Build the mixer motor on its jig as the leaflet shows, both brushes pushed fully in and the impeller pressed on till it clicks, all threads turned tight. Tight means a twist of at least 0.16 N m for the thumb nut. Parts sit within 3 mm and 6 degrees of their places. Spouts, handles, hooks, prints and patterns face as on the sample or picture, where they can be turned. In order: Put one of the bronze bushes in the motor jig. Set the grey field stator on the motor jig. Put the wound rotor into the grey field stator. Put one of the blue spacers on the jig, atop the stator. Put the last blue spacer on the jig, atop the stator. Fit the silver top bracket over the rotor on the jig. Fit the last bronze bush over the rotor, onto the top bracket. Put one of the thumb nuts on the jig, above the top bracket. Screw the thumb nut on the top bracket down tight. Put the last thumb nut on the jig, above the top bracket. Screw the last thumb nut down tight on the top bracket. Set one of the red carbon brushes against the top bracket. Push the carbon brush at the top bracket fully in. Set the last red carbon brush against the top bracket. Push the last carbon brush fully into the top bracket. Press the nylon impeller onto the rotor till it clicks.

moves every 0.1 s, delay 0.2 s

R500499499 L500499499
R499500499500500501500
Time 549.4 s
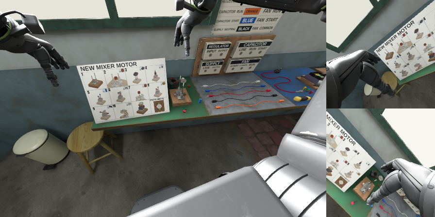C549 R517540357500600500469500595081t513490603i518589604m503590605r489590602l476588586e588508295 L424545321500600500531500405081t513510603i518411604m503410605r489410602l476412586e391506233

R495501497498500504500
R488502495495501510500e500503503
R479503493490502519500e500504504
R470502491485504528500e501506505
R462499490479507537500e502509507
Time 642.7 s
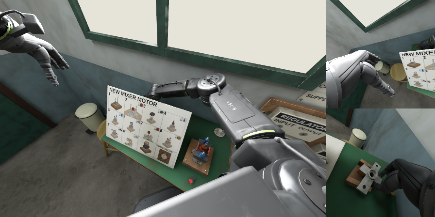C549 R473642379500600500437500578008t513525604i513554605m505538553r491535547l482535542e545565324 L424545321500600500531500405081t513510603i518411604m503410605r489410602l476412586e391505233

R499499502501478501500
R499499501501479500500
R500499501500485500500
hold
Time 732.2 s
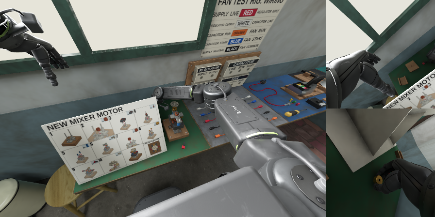C549 R474645356488598518418500443019t513524604i520556605m505555605r492534550l482533546e551572323 L424545321500600500531500405081t513510603i518411604m503410605r489410602l476412586e391505233

R506467506500501500500e506480504
R513457510499502500500t500511497r500501499l500501499e513474503
R521450514499503500500e519471502
R530448510499503500500
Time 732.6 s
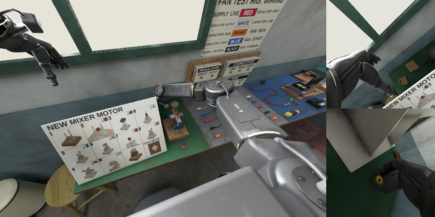C549 R475638357488598518417500444019t513524604i520556605m505555605r492534549l482533544e554566324 L424545321500600500531500405081t513510603i518411604m503410605r489410602l476412586e391505233

R536448503499504500500
R541449493499505500500r500501499l500501499
R543451485499505500500
R544453479499506500500e551472483
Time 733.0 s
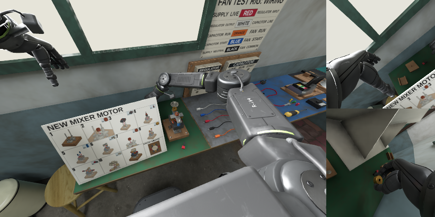C549 R485622360489598517415500447019t512525604i520556605m505555605r492535548l482534544e566556323 L424545321500600500531500405081t513510603i518411604m503410605r489410602l476412586e391505233

R544454475498506499500e549471479
R544456471498507499500
R544459468498507499500
R543465463498508499500
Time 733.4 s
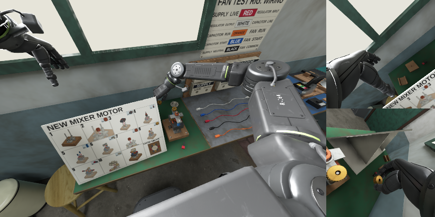C549 R499607354490598518412500453019t512525604i520556605m505555605r492535547l482535543e583546316 L424545321500600500531500405081t513510603i518411604m503410605r489410602l476412586e391505233

R541473457498508499500
R537484453498509499500
R531497450498509499500e540505463
R523510455498508499500e531507469
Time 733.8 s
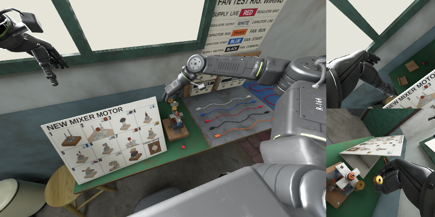C549 R513595342492598517408500461019t512525604i520556605m505555605r492535547l482535543e600544305 L424545321500600500531500405081t513510603i518411604m503410605r489410602l476412586e391505233

R515521465498506499500
R508525478498505499500
R504523489
R502517495
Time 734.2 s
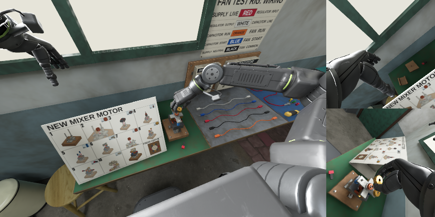C549 R520599329495599516405500469019t512525604i520556605m505555605r492535547l482535543e608547296 L423545321500600500531500405081t513510603i518411604m503410605r489410602l476412586e391506234

R501510497
hold
hold
hold
